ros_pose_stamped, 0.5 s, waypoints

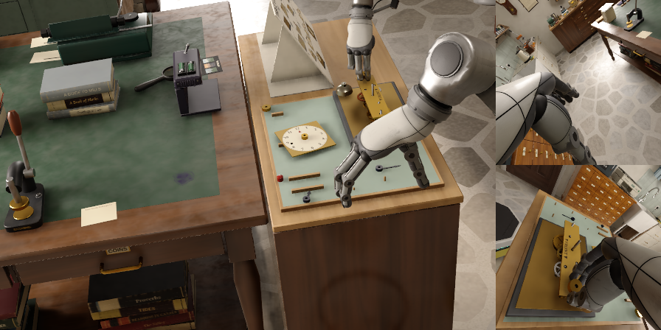R 472 -648 99, 0 0 -100, 38 92 0, 19, tips 15 31 135, 26 65 136, 7 66 136, -11 44 71. L 634 236 435, 0 0 -100, -100 0 0, 104, tips 9 10 133, 25 -112 135, 6 -113 135, -11 -113 131. Base. Camera 837 1111 1172, 0 -80 -60, -99 10 -13
right_pose: {position: {x: 0.4724, y: -0.6482, z: 0.0991}, orientation: {x: -0.194, y: -0.981, z: 0.002, w: 0.002}}
right_gripper: {position: 0.0187}
right_thumb: {thumb_x: 0.0152, thumb_y: 0.0305, thumb_z: 0.1352}
right_index: {index_x: 0.0264, index_y: 0.0652, index_z: 0.1361}
right_middle: {middle_x: 0.0072, middle_y: 0.0656, middle_z: 0.1363}
right_ring: {ring_x: -0.0107, ring_y: 0.0438, ring_z: 0.0711}
left_pose: {position: {x: 0.6338, y: 0.2358, z: 0.4345}, orientation: {x: 0.707, y: -0.708, z: -0.001, w: 0.001}}
left_gripper: {position: 0.1037}
left_thumb: {thumb_x: 0.0088, thumb_y: 0.0100, thumb_z: 0.1331}
left_index: {index_x: 0.0249, index_y: -0.1124, index_z: 0.1348}
left_middle: {middle_x: 0.0065, middle_y: -0.1126, middle_z: 0.1353}
left_ring: {ring_x: -0.0113, ring_y: -0.1133, ring_z: 0.1313}
base: {forward: 0.0000, left: 0.0000, turn_left: 0.000}

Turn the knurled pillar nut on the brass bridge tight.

right_pose: {position: {x: 0.4719, y: -0.6496, z: 0.0986}, orientation: {x: -0.639, y: -0.769, z: 0.002, w: 0.002}}
right_gripper: {position: 0.0011}
right_thumb: {thumb_x: 0.0165, thumb_y: 0.0429, thumb_z: 0.1312}
right_index: {index_x: 0.0251, index_y: 0.0602, index_z: 0.1339}
right_middle: {middle_x: 0.0062, middle_y: 0.0597, middle_z: 0.1329}
right_ring: {ring_x: -0.0107, ring_y: 0.0439, ring_z: 0.0666}
left_pose: {position: {x: 0.6332, y: 0.2360, z: 0.4348}, orientation: {x: 0.707, y: -0.708, z: -0.001, w: 0.001}}
base: {forward: 0.0000, left: 0.0000, turn_left: 0.001}
